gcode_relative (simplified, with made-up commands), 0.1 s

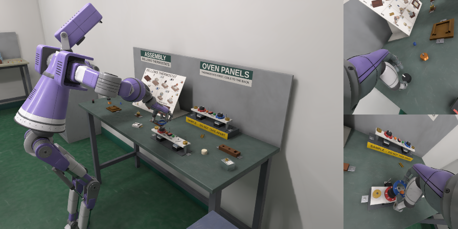R 405 -428 908, 0 0 -100, 86 -52 0, 28, tips 17 18 107, 17 77 108, 6 45 63, -10 43 56. L 514 441 846, 0 0 -100, -71 70 0, 39, tips 15 -20 124, 24 -74 125, 6 -74 125, -10 -40 66. Base. Camera -406 -1476 1493, 60 71 -37, 76 -64 0

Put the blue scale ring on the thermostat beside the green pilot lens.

T1 G91 G1 X-0.4 Y-23.0 Z0.1 A0.4 B0.2 C-1.0 S12.5
T2 G91 G1 X0.0 Y0.0 Z0.0 A0.0 B0.0 C0.0 S39.2
